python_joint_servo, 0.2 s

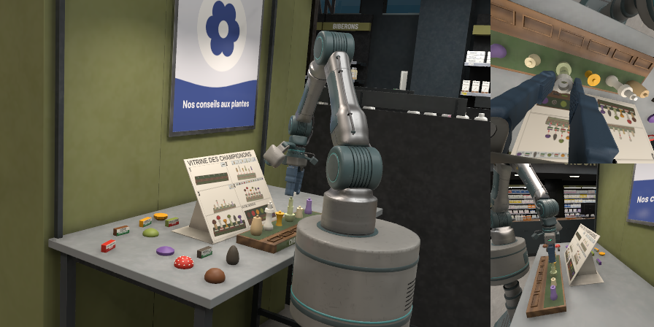R joints 50 30 112 8 43 -50, 353 -354 143, 2 12 -99, 11 99 13, 30. Torso joints 263. Base. Camera -337 1403 569, 44 -88 -17, -89 -46 7
arm.servo_j([0.880, 0.518, 1.962, 0.136, 0.749, -0.874])
arm.gripper.move(0.030)
torso.move(0.263)
base.move(0.000, 0.000, 0.000)

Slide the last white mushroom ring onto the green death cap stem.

arm.servo_j([0.880, 0.523, 1.962, 0.137, 0.746, -0.876])
arm.gripper.move(0.019)
